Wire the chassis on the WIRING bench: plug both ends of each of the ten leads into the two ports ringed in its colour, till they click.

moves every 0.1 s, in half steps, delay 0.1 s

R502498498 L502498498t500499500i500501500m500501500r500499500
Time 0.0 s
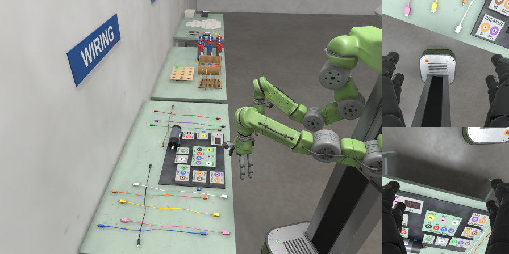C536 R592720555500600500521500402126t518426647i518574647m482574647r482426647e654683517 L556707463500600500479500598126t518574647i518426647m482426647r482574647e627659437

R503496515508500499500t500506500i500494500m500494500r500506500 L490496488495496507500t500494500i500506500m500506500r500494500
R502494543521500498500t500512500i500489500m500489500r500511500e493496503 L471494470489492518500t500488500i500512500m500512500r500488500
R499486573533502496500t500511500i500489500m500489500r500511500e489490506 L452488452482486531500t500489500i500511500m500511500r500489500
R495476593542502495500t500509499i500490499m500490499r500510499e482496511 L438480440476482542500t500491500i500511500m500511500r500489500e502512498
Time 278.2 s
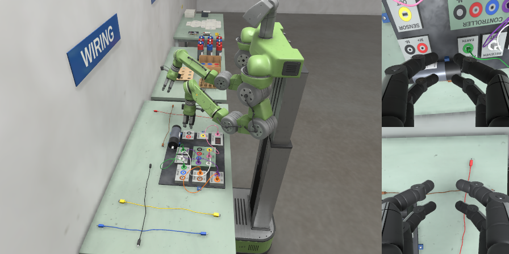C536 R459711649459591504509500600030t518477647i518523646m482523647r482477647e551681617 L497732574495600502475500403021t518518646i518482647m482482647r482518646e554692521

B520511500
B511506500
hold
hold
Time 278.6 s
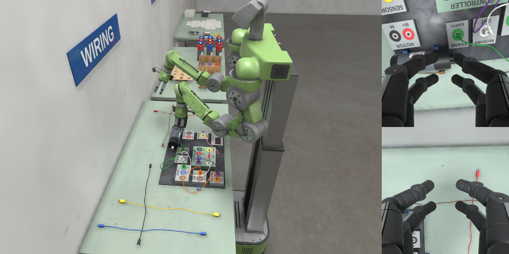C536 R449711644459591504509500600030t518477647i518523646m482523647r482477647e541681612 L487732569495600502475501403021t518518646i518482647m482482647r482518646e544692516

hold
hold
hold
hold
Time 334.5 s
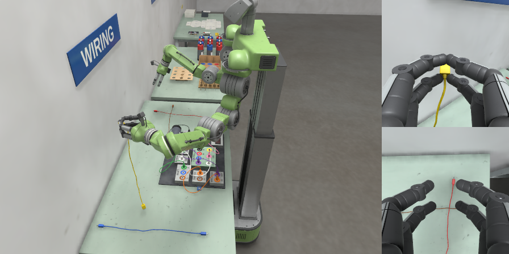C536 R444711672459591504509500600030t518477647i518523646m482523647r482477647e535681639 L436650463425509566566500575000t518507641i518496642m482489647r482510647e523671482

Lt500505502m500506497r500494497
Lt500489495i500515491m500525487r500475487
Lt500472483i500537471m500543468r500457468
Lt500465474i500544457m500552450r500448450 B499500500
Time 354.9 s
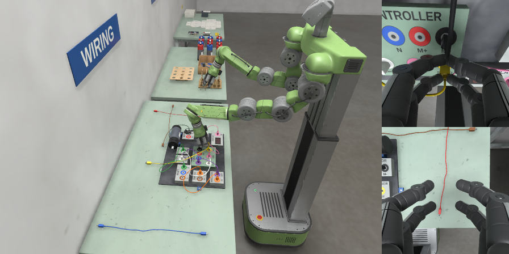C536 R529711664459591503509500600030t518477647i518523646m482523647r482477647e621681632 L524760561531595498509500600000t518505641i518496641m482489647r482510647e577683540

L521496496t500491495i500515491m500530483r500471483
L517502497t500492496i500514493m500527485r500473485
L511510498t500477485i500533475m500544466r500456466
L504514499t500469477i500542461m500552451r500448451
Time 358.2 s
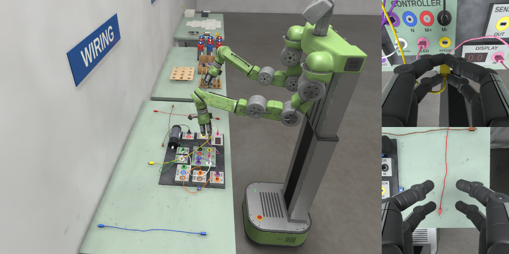C536 R530711664459591503509500600030t518477647i518523646m482523647r482477647e621680632 L526738561518598498515500599000t518503643i518495644m482489647r482510647e589679538

Re496502501 L508508501508518532500e560552485
L504508499506512523500
L502506498503506515500
Lt500470478i500544461m500550455r500450455
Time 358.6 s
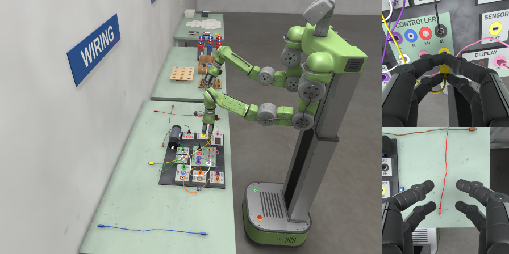C536 R530711664459591503509500600030t518477647i518523646m482523647r482477647e621680632 L527738562496600502527499596000t518503643i518495644m482489647r482510647e601689535

L502500498t500475483i500539470m500546464r500455464
Lt500481488i500532478m500539473r500461473
Lt500487492i500524486m500532481r500468481
Lt500493496i500515492m500524488r500477488
Lt500500499i500505498m500514494r500486494
Lt500505501i500497501m500506497r500494497
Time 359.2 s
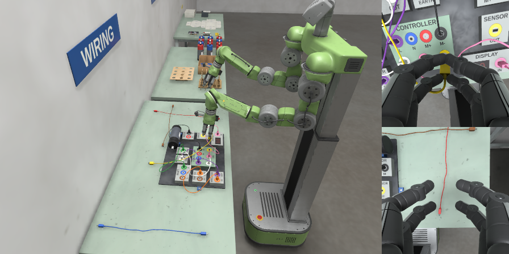C536 R530711664459591503509500600030t518477647i518523646m482523647r482477647e621680632 L527739562493600503528499596000t518505643i518495644m482489647r482510647e603690534

L504498499m500506498r500494498
Li500497501
Lt500486492i500519488m500527485r500473485
Lt500471481i500538470m500544466r500456466
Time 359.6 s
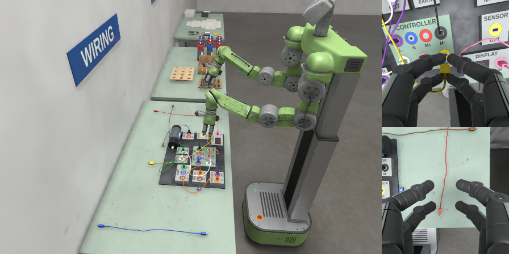C536 R530711664459591503509500600030t518477647i518523646m482523647r482477647e621681632 L527739562493600503528499596001t518510644i518493645m482489647r482510647e603690534

Lt500467474i500543458m500552451r500448451
Lt500473481i500536469m500548460r500453460
Lt500480486i500530477m500542469r500458469 B503499500
Lt500486491i500523485m500535477r500465477 B508496500
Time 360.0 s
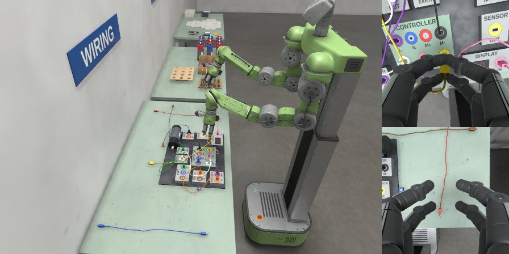C536 R530711664459591503509500600030t518477647i518523646m482523647r482477647e621681632 L527739562493600503528499596000t518505642i518496642m482489647r482510647e603690534

Lt500493495i500514492m500527485r500473485 B515493500
Lt500499499i500505498m500518492r500482492 B522490500
Lt500505502i500495503m500508497r500492497 B530486500
Lt500506502i500493503m500506497r500494497 B536483500
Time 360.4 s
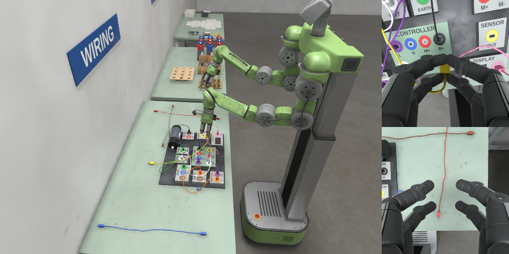C536 R525711667459591504509500600030t518477647i518523646m482523647r482477647e615681635 L522738564493600503528499596000t518507642i518496643m482489647r482510647e597690537

L498502502 B541481500
Lt500490495i500514492m500523488r500477488 B545480500
Lt500473484i500536473m500542470r500459470 B549478500
Lt500465474i500545457m500552451r500448451 B552476500
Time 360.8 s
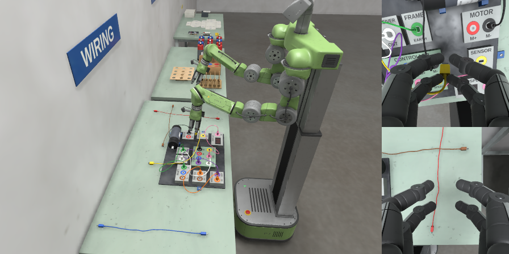C536 R508711677459591503509500600030t518477647i518523646m482523647r482477647e599681644 L505739574493600503528499596001t518510643i518493644m482489647r482510647e581690547

Lt500472480i500537467m500549458r500451458 B554474500
Lt500479486i500531477m500544467r500456467 B556474500
Lt500485490i500524484m500537475r500463475 B557474499
Lt500491495i500516491m500530483r500471483 B557474499
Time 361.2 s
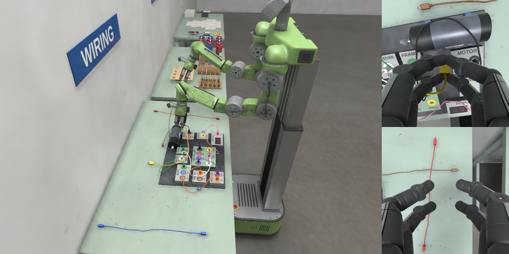C536 R486711689459591503509500600030t518477647i518523646m482523647r482477647e577681657 L483739586493600503528499596000t518505641i518496642m482489647r482510647e559690559

Lt500498499i500507497m500521490r500479490 B555474500
Lt500504501i500497502m500511495r500489495 B553476500
Lt500506503i500492504m500506498r500494498 B550477500
Lt500505502i500493503 B546479500
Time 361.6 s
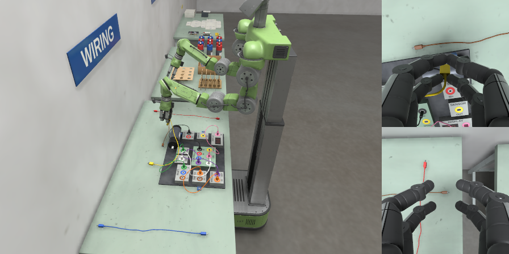C536 R463711703459591503509500600030t518477647i518523646m482523647r482477647e555680670 L460739600493600502528499596000t518508642i518495643m482489647r482510647e536690572

Lt500491496i500513493m500523488r500477488 B541481500
Lt500473484i500536473m500542470r500459470 B536484500
Lt500465474i500545457m500552451r500448451 B530486500
Lt500472480i500537467m500549457r500451457 B524489500
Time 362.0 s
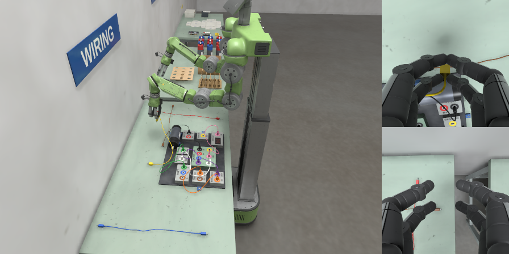C536 R445711713459591503509500600030t518477647i518523646m482523647r482477647e537680679 L443739610493600502528500596000t518506642i518496642m482489647r482510647e519690582

Lt500479485i500530476m500544466r500456466 B517492500
Lt500485490i500523484m500537475r500463475 B510495500
Lt500491495i500515491m500530483r500471483
Lt500498499i500507497m500521490r500479490
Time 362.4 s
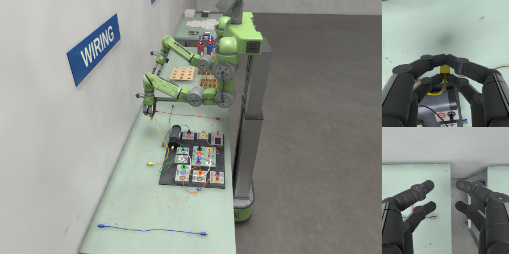C536 R438711717459591503509500600030t518477647i518523646m482523647r482477647e530680684 L435739614493600502528500596000t518505641i518496642m482489647r482510647e512690586

Lt500504501i500497502m500511495r500489495
Lt500507503i500493504m500506498r500494498
Lt500505502r500494497
Lt500492497i500511495m500521490r500480490
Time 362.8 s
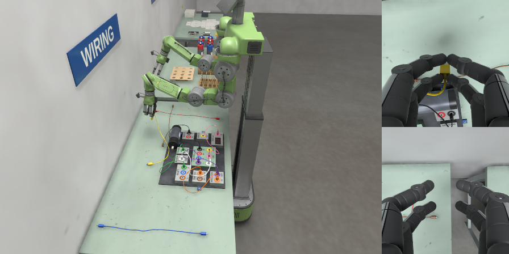C536 R439711716459591503509500600030t518477647i518523646m482523647r482477647e530680684 L436739614493600503528499596000t518509642i518494643m482489647r482510647e511690586

Lt500474485i500534475m500540472r500460472
Lt500464474i500545456m500552451r500448451
Lt500472479i500538465m500550456r500451456
Lt500478485i500531475m500545465r500456466
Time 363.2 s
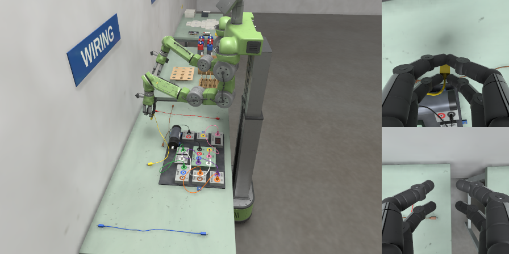C536 R438711717459591503509500600030t518477647i518523646m482523647r482477647e529681684 L435739614493600503528499596000t518505641i518496642m482489647r482510647e511690586

Lt500485490i500524483m500538474r500462474
Lt500491494i500516490m500531482r500470482
L502498500500504502500t500498498i500508496m500522489r500479489
L506490501502516509500t500504501i500498501m500512494r500488494
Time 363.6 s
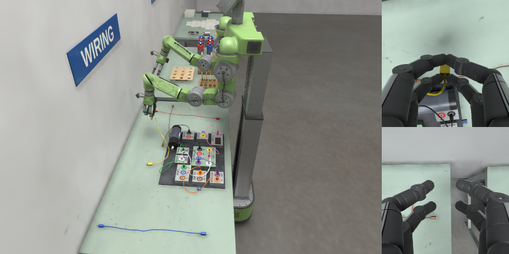C536 R438711717459591503509500600030t518477647i518523646m482523647r482477647e529681684 L435739614493600503528499596000t518506641i518496642m482489647r482510647e511690586

L510484502505528515500t500507503i500493504m500506498r500494498
L514484503509540520500
L515488505514548525500t500494498i500508496m500519491r500482491
L518496503516552523500t500475486i500532477m500538474r500462474
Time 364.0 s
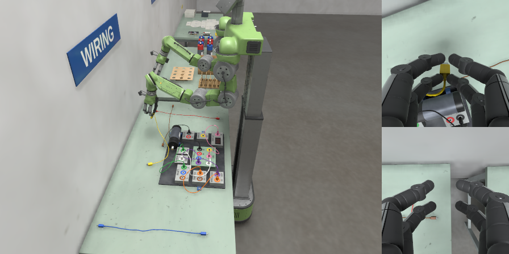C536 R438711717459591503509500600030t518477647i518523646m482523647r482477647e530680684 L436737615484598508546500589006t518512644i518491645m482489647r482510647e517694584

L516502503518554522500t500464475i500545458m500551453r500449453
L516506503521554520500t500471479i500538466m500550455r500450455
L516512501523552518500t500478484i500532475m500545464r500455464
L516514501523552517500t500484489i500525483m500539473r500462473
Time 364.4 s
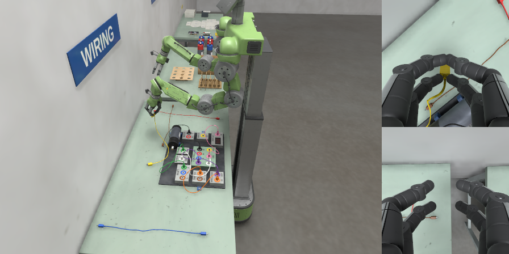C536 R438711717459591503509500600030t518477647i518523646m482523647r482477647e529680684 L440736617476592529576500565000t518505641i518496641m482489647r482510647e526701579

L516518501526552515500t500490494i500517490m500532481r500469481
L514522499528552511500t500496498i500508496m500523488r500478488
L513526496531550510500t500503501i500499501m500513494r500487494
L513530496531550508500t500507502i500492504m500506497r500494497
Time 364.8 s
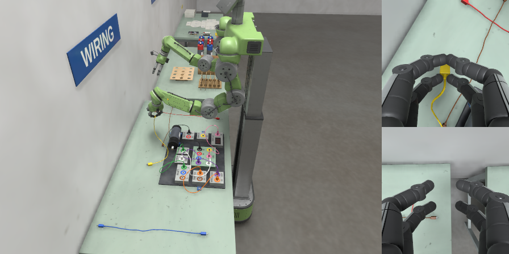C536 R438711717459591503509500600030t518477647i518523646m482523647r482477647e529681684 L443740618482582555595500531000t518507642i518496642m482489647r482510647e529705575

L513534498534548504500
L513542498538544501500t500494498i500508496m500518491r500482491
L513552496543538500500t500476487i500532478m500538474r500462474
L515568495549524497500t500465475i500545458m500551453r500449453
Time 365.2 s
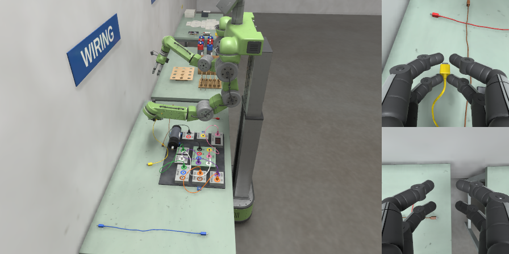C536 R438711717459591503509500600030t518477647i518523646m482523647r482477647e529681684 L446747618503564576600500497004t518511643i518492644m482489647r482510647e521706572

L515574497552510493500t500471479i500538466m500550456r500450456
L513558496540502495500t500478485i500532475m500545465r500455465
L507534497523498498500t500484490i500525483m500539474r500462474
L504516499t500490494i500517490m500531482r500469482
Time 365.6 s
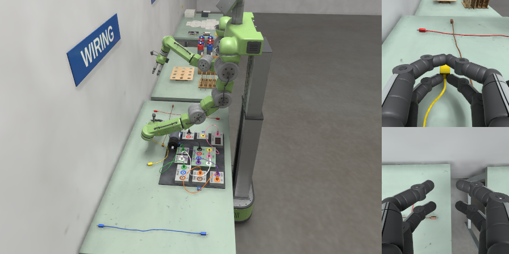C536 R438711717459591503509500600030t518477647i518523646m482523647r482477647e530681684 L448761618514534593599500485000t518505641i518496641m482489647r482510647e510709568

L504504501502500500500t500497498i500508496m500523489r500478489
Lt500503501i500499501m500513494r500487494
Lt500507503i500493504m500506498r500494498
Li500493504
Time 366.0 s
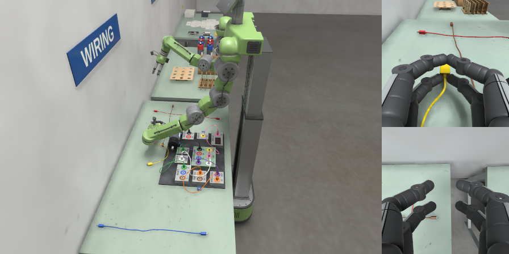C536 R438711717459591503509500600030t518477647i518523646m482523647r482477647e530681684 L449763618514530594599500486000t518508642i518495642m482489647r482510647e509709567

Lt500494498i500508496m500518491r500482491
Lt500475486i500532478m500538474r500462474
L502498500t500464475i500545458m500551453r500449453
Lt500471478i500538465m500550455r500450455
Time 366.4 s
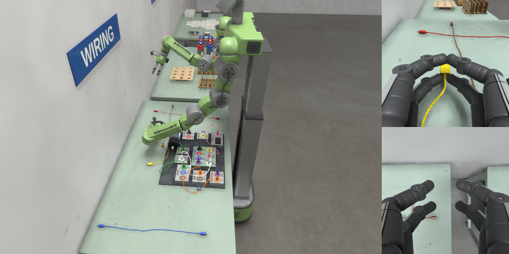C536 R438711717459591503509500600030t518477647i518523646m482523647r482477647e529681684 L449763618514530594599500486000t518507642i518496642m482489647r482510647e509709567

Lt500478484i500532474m500545464r500455464
Lt500484489i500525482m500539473r500461473
Lt500491494i500517489m500531481r500469481
L502500500t500497497i500508495m500523488r500478488
L501516504t500503501i500499501m500513494r500487494
L502538509t500507502i500492504m500506497r500494497
